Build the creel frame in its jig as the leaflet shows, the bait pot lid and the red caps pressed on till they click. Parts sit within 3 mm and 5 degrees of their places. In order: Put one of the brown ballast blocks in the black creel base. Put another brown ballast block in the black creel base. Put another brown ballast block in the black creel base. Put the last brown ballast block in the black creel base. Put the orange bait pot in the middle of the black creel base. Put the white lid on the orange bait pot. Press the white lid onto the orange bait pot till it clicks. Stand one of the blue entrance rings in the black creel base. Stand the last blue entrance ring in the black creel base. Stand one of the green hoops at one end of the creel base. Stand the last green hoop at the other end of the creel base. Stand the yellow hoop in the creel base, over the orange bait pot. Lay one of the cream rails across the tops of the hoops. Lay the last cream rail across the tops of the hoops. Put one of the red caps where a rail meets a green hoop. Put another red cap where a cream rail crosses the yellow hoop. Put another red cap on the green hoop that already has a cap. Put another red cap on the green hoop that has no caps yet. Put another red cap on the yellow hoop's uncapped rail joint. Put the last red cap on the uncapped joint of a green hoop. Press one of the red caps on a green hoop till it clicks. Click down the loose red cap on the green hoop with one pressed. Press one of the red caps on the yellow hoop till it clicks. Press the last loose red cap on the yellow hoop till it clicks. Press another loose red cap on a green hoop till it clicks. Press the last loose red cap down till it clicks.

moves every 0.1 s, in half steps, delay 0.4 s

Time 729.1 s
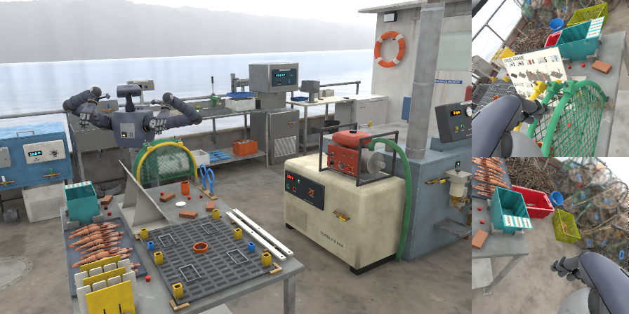C517 R264605798500600500473500404096t515488623i521606624m504606625r487607622l472604602e204583861 L377618793501600500527500596096t515512623i521394624m504394625r487393622l472396602e425614868

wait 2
R504502501500500494500
R510506499501502485500
R514512497502504476500e487510500
R518514498504506469500e482512502
R526514502507508459500e477520501
R532514502510512448500e473526501
R537510502513516439500e467530503
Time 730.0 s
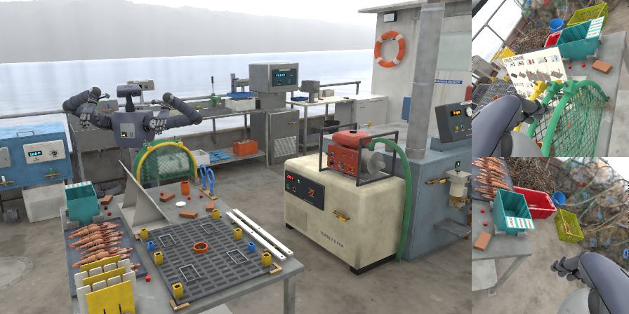C517 R266606798505600500472502404096t515488623i521606624m504606625r487607622l472604602e204584860 L377618793501600500527500596096t515512623i521394624m504394625r487393622l472396602e425614868

R537502504517520431500e463538502
R535492505523524425500e461542505
R532482506531526418500e458544508
R525472504537530411500e456546513
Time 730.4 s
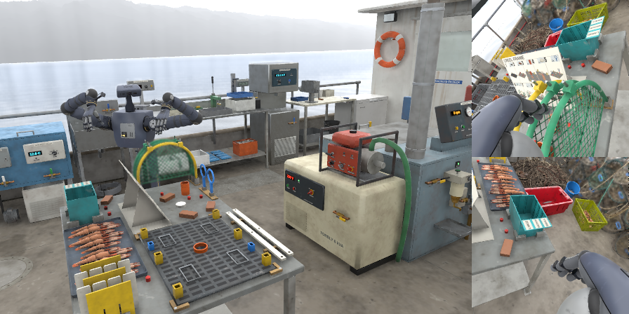C517 R273609798535594504469515406096t515488623i521606624m504606625r487607622l472604602e199588861 L377618793500600500527500596096t515512623i521394624m504394625r487393622l472396602e425614868

R513460502544534407500e455550516
R499450496554536403500e454554520
R480444490562536398500e455554524
R458442483570536396500e455556528
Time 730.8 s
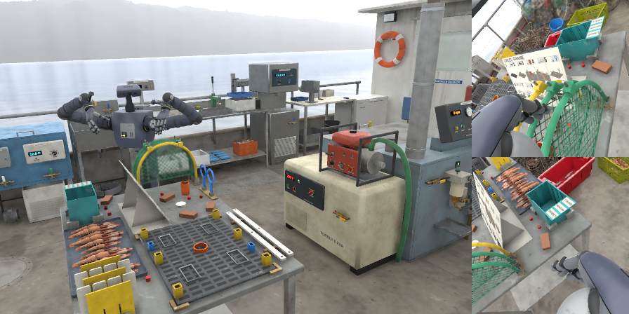C517 R283606799580559507471549418096t515488623i521606624m504606625r487607622l472604602e191597862 L377618792500600500527500596096t515512623i521394624m504394625r487393622l472396602e425614868

R437446475576534394500e456558532
R417454467579532392500e458554538
R398466461581528390500
R383480460580526388500
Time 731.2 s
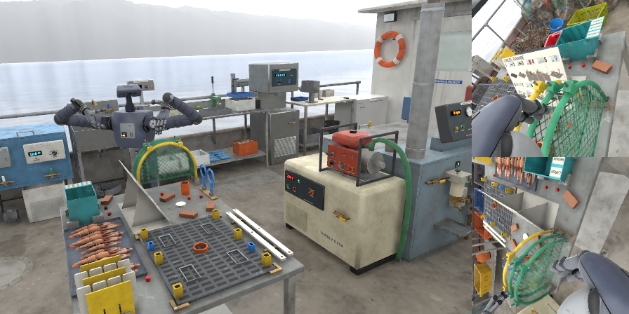C517 R284593798599490491504586450096t515488623i521606624m504606625r487607622l472604602e181608866 L377618792500600500527500596096t515512623i521394624m504394625r487393622l472396602e425614868

R372502459580524388500
R367520463578520389500
R364536468572518389500
R364552475566520391500
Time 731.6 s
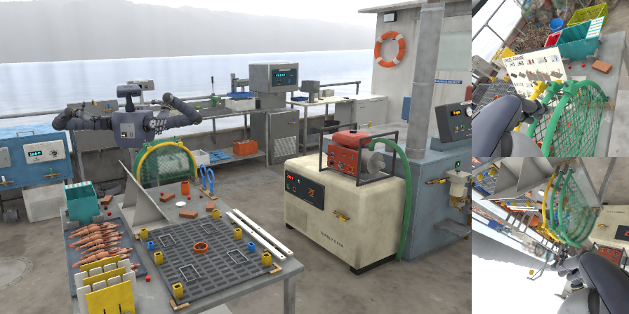C517 R265581789560440446567574493096t515488623i521606624m504606625r487607622l472604602e172619874 L377618793501600500527500596096t515512623i521394624m504394625r487393622l472396602e425614868

R370566483559520395500e476530555
R380574495552522400500
R389578504545524404500
R400582511541524410500e486518547
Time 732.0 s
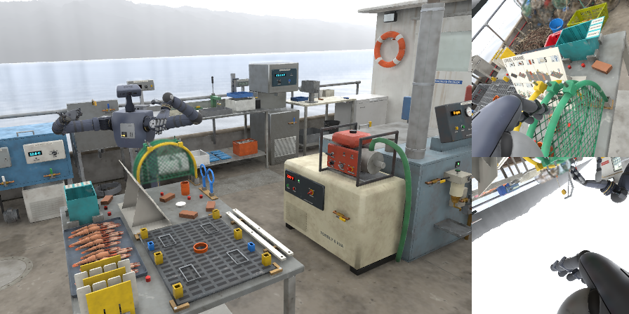C517 R234585780501459409600498502096t515488623i521606624m504606625r487607622l472604602e165629885 L377618793501600500527500596096t515512623i521394624m504394625r487393622l472396602e425614868

R410580516535524416500e488508544
R420576521528526427500
R434570525525526437500
R445562525519524445500
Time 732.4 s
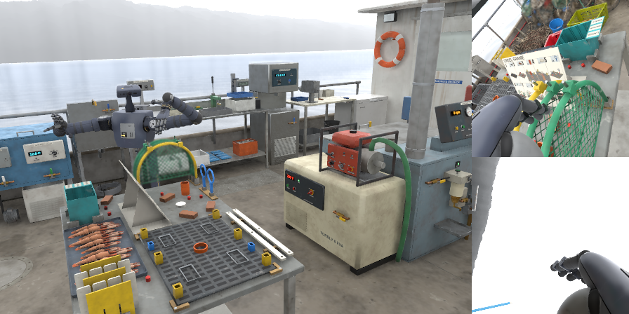C517 R209601777474505403576439477096t515488623i521606624m504606625r487607622l472604602e161635896 L377618792501600500527500596096t515512623i521394624m504394625r487393622l472396602e425614868

R455554524516520454500
R465542522513518464500e495494523
R474530517509514476500
R485520512506510485500
